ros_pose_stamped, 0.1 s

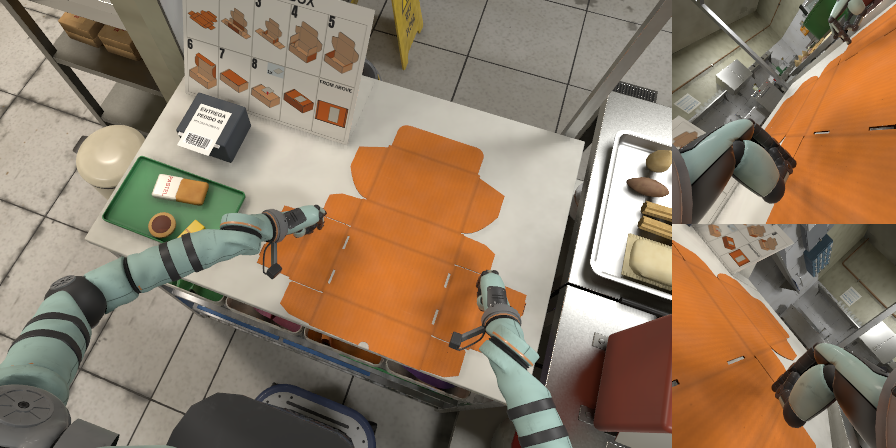R 514 -251 26, 30 8 -95, 92 22 31, 0, tips 18 37 68, 15 40 105, 5 37 62. L 521 98 28, 26 -19 -95, -76 56 -32, 0, tips 18 -37 67, 15 -40 104, 5 -37 62. Base. Camera 182 -88 978, 35 15 -93, 36 -93 -2
right_pose: {position: {x: 0.5141, y: -0.2510, z: 0.0259}, orientation: {x: 0.612, y: 0.775, z: 0.126, w: 0.095}}
right_gripper: {position: 0.0000}
right_thumb: {thumb_x: 0.0179, thumb_y: 0.0370, thumb_z: 0.0676}
right_index: {index_x: 0.0147, index_y: 0.0401, index_z: 0.1046}
right_middle: {middle_x: 0.0050, middle_y: 0.0366, middle_z: 0.0624}
left_pose: {position: {x: 0.5207, y: 0.0983, z: 0.0278}, orientation: {x: -0.447, y: 0.879, z: -0.146, w: 0.073}}
left_gripper: {position: 0.0000}
left_thumb: {thumb_x: 0.0181, thumb_y: -0.0372, thumb_z: 0.0673}
left_index: {index_x: 0.0149, index_y: -0.0397, index_z: 0.1043}
left_middle: {middle_x: 0.0050, middle_y: -0.0366, middle_z: 0.0624}
base: {forward: 0.0000, left: 0.0000, turn_left: 0.000}

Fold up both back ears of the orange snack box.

right_pose: {position: {x: 0.5564, y: -0.2693, z: 0.0266}, orientation: {x: 0.632, y: 0.759, z: 0.120, w: 0.100}}
right_thumb: {thumb_x: 0.0179, thumb_y: 0.0373, thumb_z: 0.0679}
right_index: {index_x: 0.0147, index_y: 0.0399, index_z: 0.1045}
right_middle: {middle_x: 0.0049, middle_y: 0.0359, middle_z: 0.0628}
left_pose: {position: {x: 0.5646, y: 0.1145, z: 0.0276}, orientation: {x: -0.448, y: 0.879, z: -0.144, w: 0.072}}
left_thumb: {thumb_x: 0.0180, thumb_y: -0.0373, thumb_z: 0.0673}
left_index: {index_x: 0.0146, index_y: -0.0393, index_z: 0.1042}
left_middle: {middle_x: 0.0049, middle_y: -0.0359, middle_z: 0.0628}
